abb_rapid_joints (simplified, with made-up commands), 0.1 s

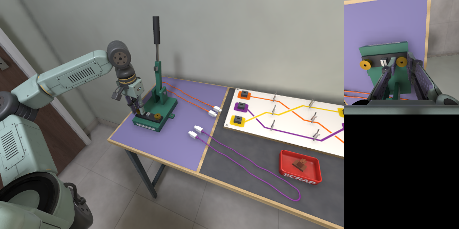R joints -56 104 75 111 71 99 142, 661 -19 866, 0 0 -100, 36 93 0, 25. Torso joints 531. Camera 203 -301 1328, 67 21 -71, 18 -98 -11
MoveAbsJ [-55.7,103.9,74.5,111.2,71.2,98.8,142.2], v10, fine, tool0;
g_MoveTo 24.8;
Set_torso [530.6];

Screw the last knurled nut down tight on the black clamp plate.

MoveAbsJ [-56.3,105.9,75.7,111.2,69.9,96.8,125.1], v80, fine, tool0;
g_MoveTo 35.0;
